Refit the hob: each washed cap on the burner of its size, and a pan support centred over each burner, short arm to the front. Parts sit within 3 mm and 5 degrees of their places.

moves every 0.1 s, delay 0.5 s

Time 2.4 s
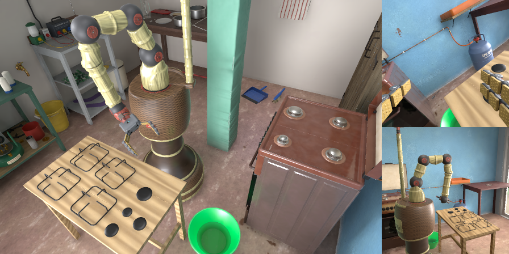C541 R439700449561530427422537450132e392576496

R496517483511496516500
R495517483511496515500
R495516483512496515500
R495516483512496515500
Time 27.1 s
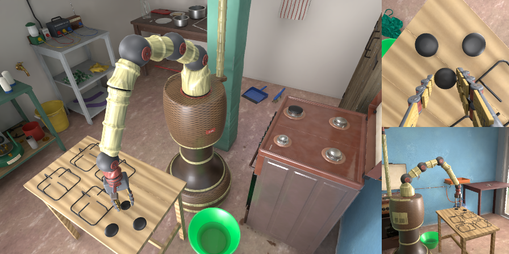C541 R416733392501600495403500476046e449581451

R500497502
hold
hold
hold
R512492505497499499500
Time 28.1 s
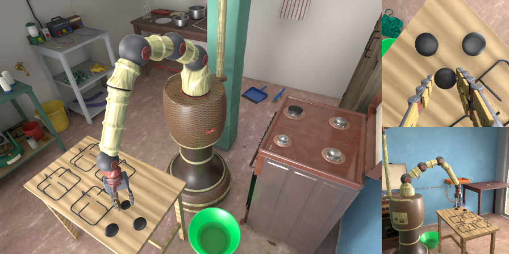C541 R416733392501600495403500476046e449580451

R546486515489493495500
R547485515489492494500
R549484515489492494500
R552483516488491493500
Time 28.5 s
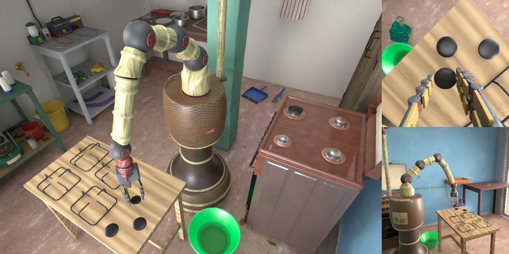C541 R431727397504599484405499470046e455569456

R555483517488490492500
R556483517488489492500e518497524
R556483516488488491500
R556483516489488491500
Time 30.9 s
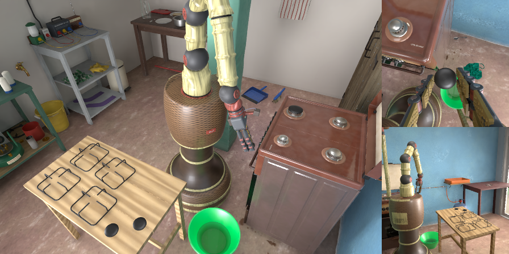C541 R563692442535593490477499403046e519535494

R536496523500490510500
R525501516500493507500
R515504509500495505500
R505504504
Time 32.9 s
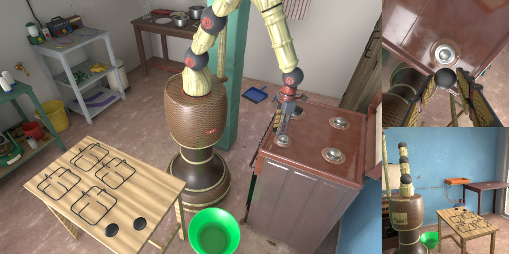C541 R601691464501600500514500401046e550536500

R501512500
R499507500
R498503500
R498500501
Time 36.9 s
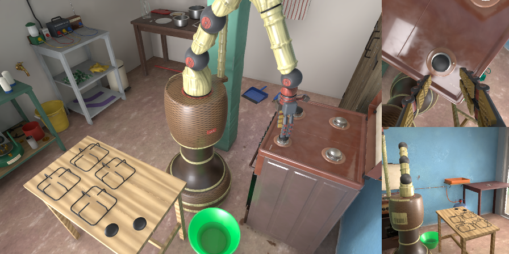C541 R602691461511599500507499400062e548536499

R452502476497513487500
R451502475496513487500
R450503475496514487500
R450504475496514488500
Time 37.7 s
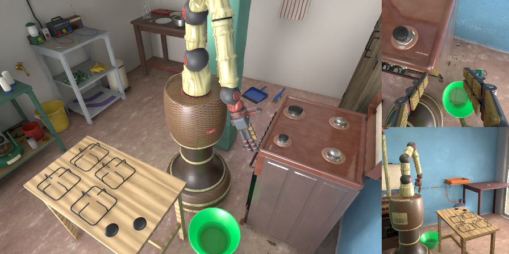C541 R563693440545588487473500404075e516539495

R450511477497514498500
R450512478499514499500
R451512478500513500500
R451511477500512501500
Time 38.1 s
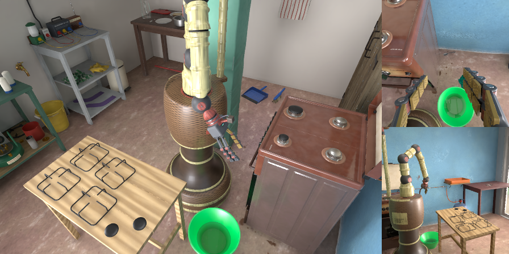C541 R541696430556578471454500411075e502547492

R450511477500512501500
R450512478500512501500
R450512478501512502500
R451511477502511503500
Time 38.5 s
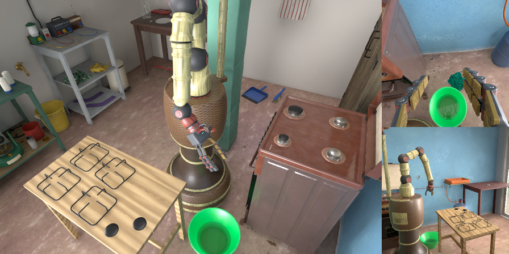C541 R519702420553574458437500422075e491553488

R451511477503511503500
R450512478505510504500
R450512478508509506500
R450511477510509507500e488507482
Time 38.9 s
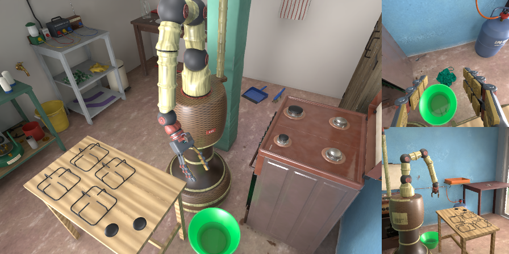C541 R495708410544574448423500436075e478560482

R450511477511509508500
R450511478512508508500
R450511478513508508500
R450512477513507507500
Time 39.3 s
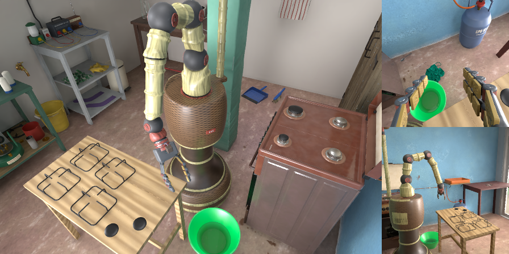C541 R476713402535577446415501447075e471564478

R451512477513507506500
R450511477512507506500
R450511478512506507500
R450511478513505507500
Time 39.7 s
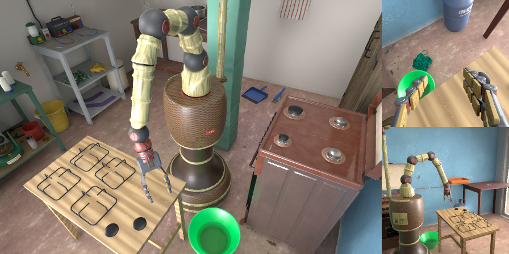C541 R454718393521587456410501457075e464566469

R450511477513505506500
R451512478512505505500
R456514481510504505500
R466515484508503505500
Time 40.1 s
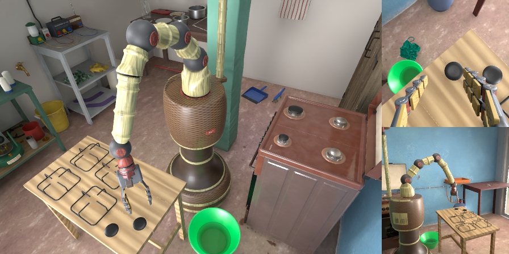C541 R433724383512595472406502467075e455572457

R480516490505502504500
R492514495503502503500
R499507498
hold
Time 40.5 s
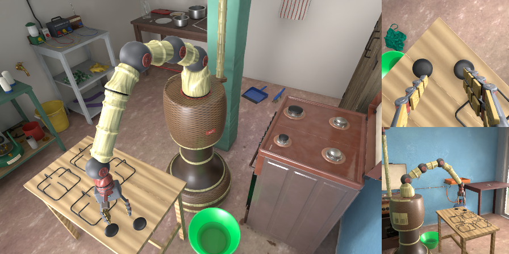C541 R411729375505599490403502474075e448588449

hold
hold
hold
hold
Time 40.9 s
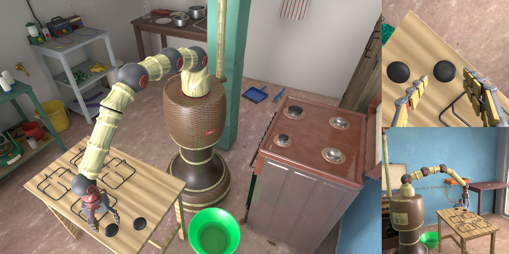C541 R401737371501600499402501478075e444604444

R502498501
R503498501
hold
hold
R501499502
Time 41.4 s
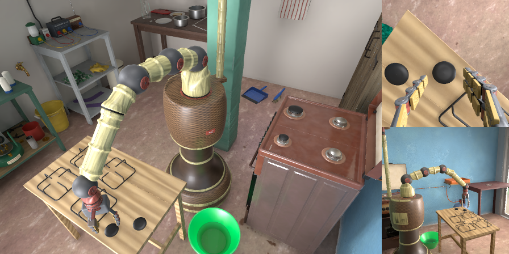C541 R401737370500600499402500478075e445605444

R500508503
R500517503
R500522503
R501519502500500500500
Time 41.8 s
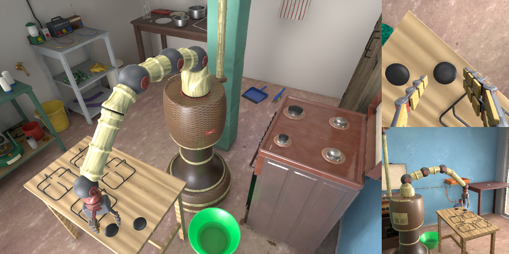C541 R401737370500600499402499478075e445604444

R501514502
R500508501
R500503501
hold
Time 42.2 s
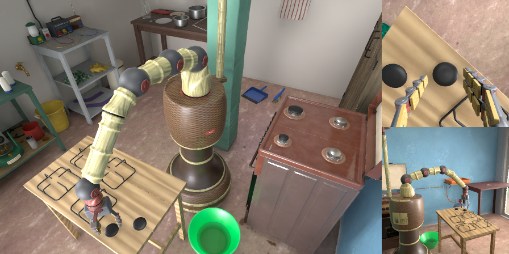C541 R401743371500600499402500478075e445607443

hold
R501498501500500500481
hold
hold
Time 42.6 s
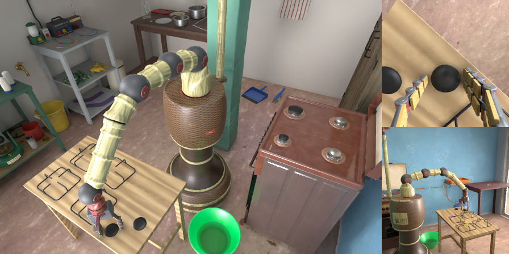C541 R401749371500600499402500478075e444613442

hold
hold
hold
hold
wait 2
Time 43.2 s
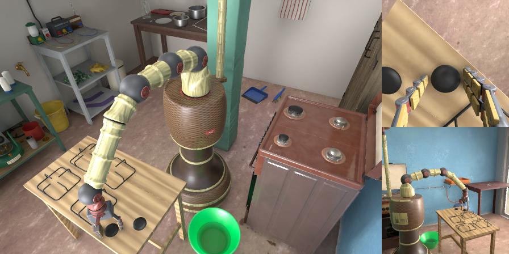C541 R401749371500600499402500478071e444613442

hold
R500491502
R500481502499499500500
R500469501498499500500
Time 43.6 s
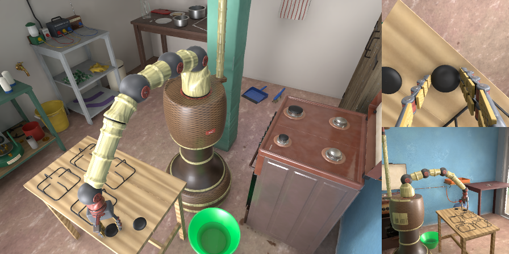C541 R402748371500600499402500478060e444613442

R503465502498499499500
R505470502
R505479503499499499500
R504490502
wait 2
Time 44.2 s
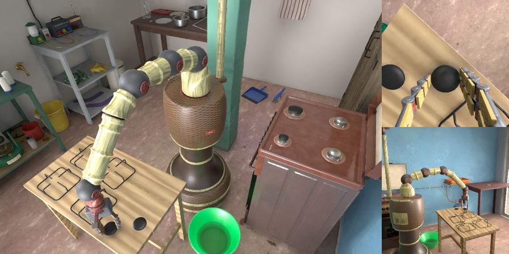C541 R401742371500600498403500477060e444607443

hold
hold
hold
R500497502
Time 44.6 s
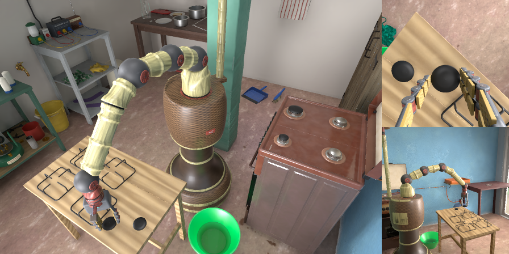C541 R403734371501600496403500476060e446599445

R500497502
hold
hold
R513492505497499500500
R526486508494498499500
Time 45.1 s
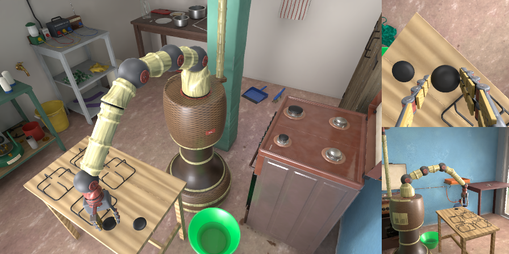C541 R403734371501600496403500476060e446599445

R539482511491496498500
R548484514490495496500
R554487515488494495500
R556487515488493494500
R556486515488492494500
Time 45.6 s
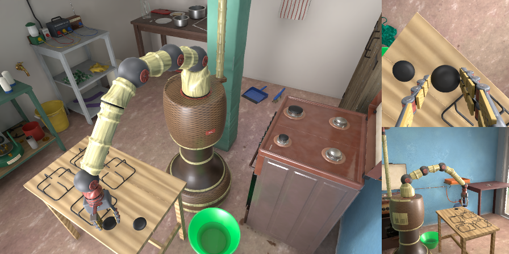C541 R405733372502600495403500476060e446597446

R555485515487492493500
R555486515487492493500
R555486515487492493500
R556486515487491492500
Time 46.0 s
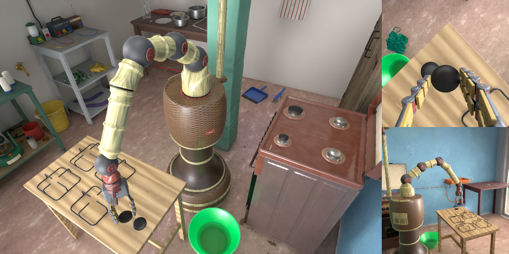C541 R423727376505598480405499469060e454580451

R557485515487490492500
R556485515488490492500
R556485514489490492500
R557486514492489493500
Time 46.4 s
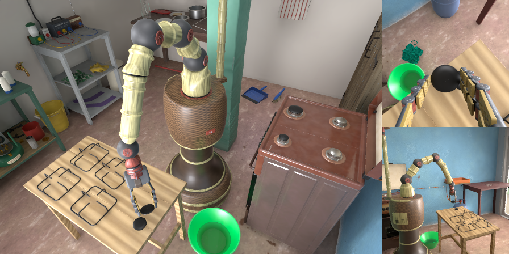C541 R446722382515592464409499459060e462570458

R556486515494489494500
R556485515496489496500
R556485516497488497500
R556485515499488498500
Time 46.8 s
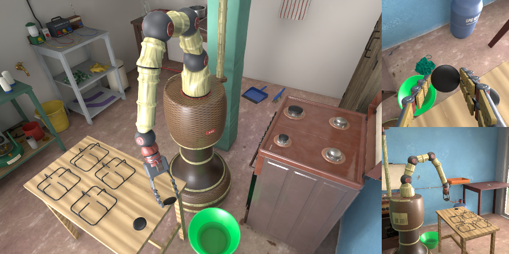C541 R470717388529582451415499448060e470567468

R556486516500488499500
R556485515500488499500
R556485516499487499500
R555485516499487499500
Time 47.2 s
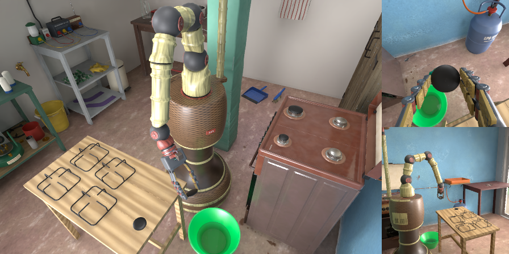C541 R496711395543575450424499435060e481563473

R555486516500487499500
R556486515500487499500
R556486515500488499500
R556485516500488499500
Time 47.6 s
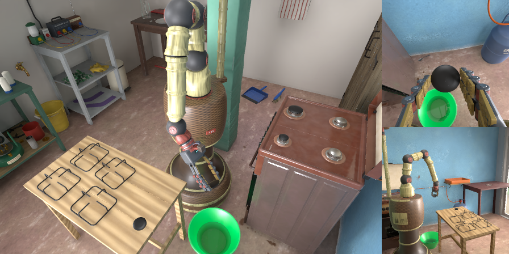C541 R516707400550575457435500424060e490560475

R555485516500488499500
R555485516500487500500
R555486515501487502500
R555488515502488505500
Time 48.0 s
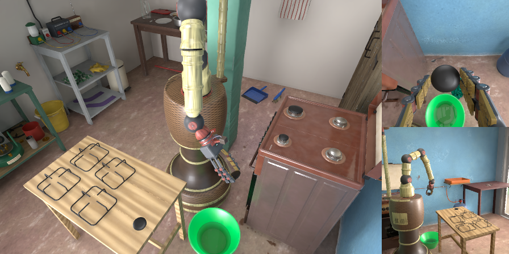C541 R539702407557575466449499414060e500556477

R555489515502489508500
R554491516502489510500
R554493516502489512500
R553494516502489513500
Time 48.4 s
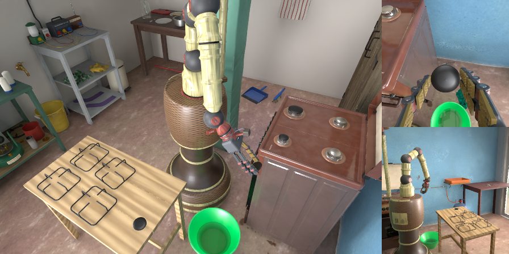C541 R562696413561575476465499406060e511552480

R553493515502490513500
R553493515501491513500
R553493515500491513500
R552494516500491513500
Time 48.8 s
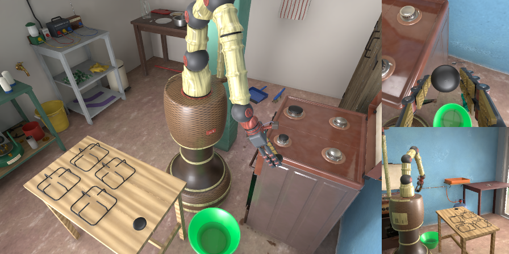C541 R586693419555583488480499402060e525548481

R551494515499491513500
R552493514499492513500
R552493514498493512500
R548495513498494511500
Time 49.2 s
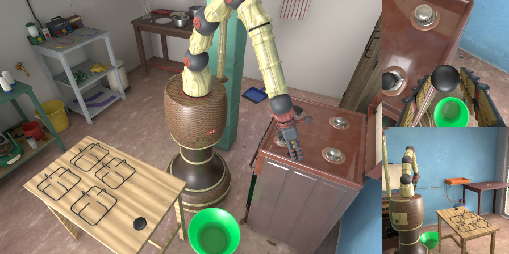C541 R612691426536593499497500400060e547547482

R541497512498494509500
R529501509499496507500
R518505506499497505500
R507504503
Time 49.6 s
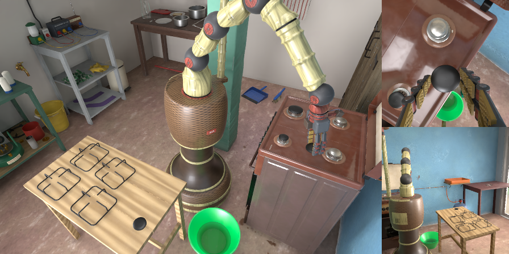C541 R632689432519598502509500400060e560552484

hold
hold
hold
hold
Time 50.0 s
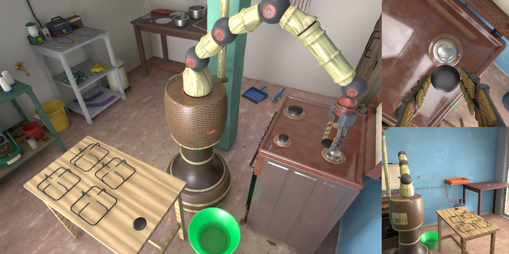C541 R650689437503600500517500401060e574562487

hold
R499499500
R498499500
hold
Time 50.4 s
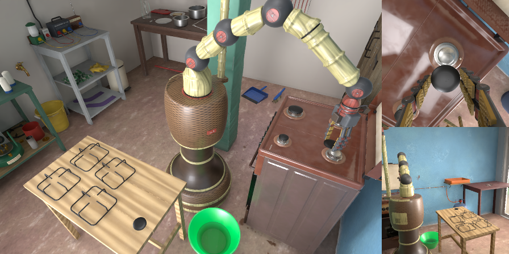C541 R652690437502600500518500402060e576564487

R498498500500500501500
hold
hold
R506504502
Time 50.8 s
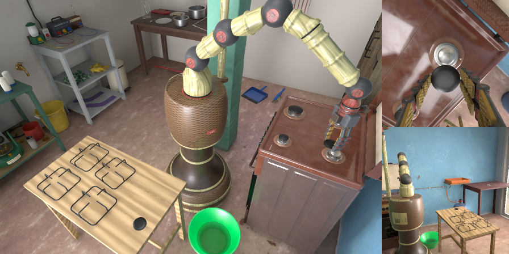C541 R653691437501600500518500402060e576564487

R515510503
R521517504
R523519503
R515520502
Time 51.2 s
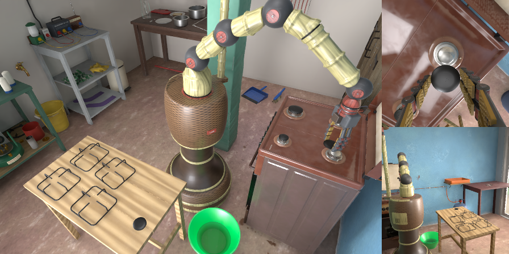C541 R652691437500600500518500402060e577565487

R507518502
R500512501
R499507500
R498502500
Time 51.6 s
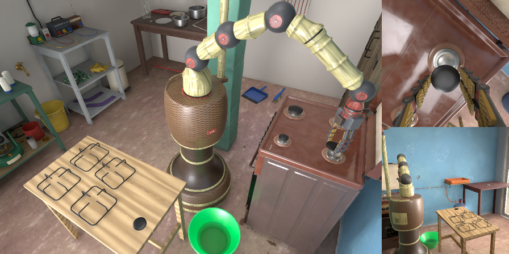C541 R658695438500600500518500402060e581570486

hold
hold
hold
hold
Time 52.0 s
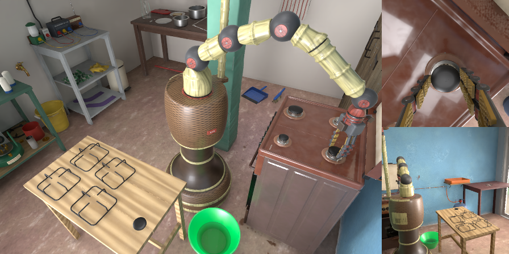C541 R663704438500600500518500402060e585577485

hold
hold
R498498501500500500513
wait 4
R499497500
hold
hold
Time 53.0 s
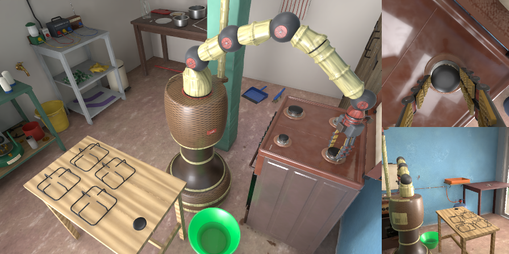C541 R663705438500600500518500402060e586578485

R499494501500500499500
R499485501
R498476500500500498500
R496470500500501498500
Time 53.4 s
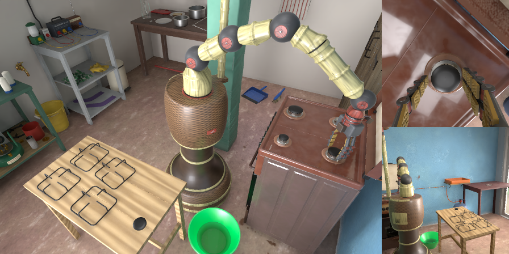C541 R663705438500600500518500402074e586578485

R494473500500501498500
R493479499501501498500
R493488499
R495495500500500499500
